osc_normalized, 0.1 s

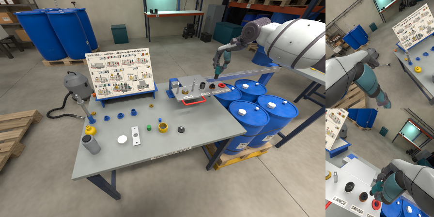R 840 -544 301, 0 0 -100, 100 3 0, 29, tips 21 32 153, 34 81 155, 9 81 154. L 636 544 433, 1 0 -100, -100 -1 -1, 119, tips 21 14 152, 30 -130 154, 6 -130 154. Base. Head -14 44. Camera 219 -20 646, 70 -18 -69, -24 -97 0

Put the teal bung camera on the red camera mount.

[-0.015, -0.104, -0.035, 0.000, 0.000, 0.000, 0.77, 0.000, 0.000, 0.000, 0.000, 0.000, 0.000, 0.000, 0.000, 0.000, 0.000, 0.000, 0.000, 0.000, 0.000, 0.000, -1.00, 0.000, 0.000, 0.000, 0.000, 0.000, 0.000, 0.000, 0.000, 0.000, 0.000, 0.000, 0.000, 0.000, 0.000]
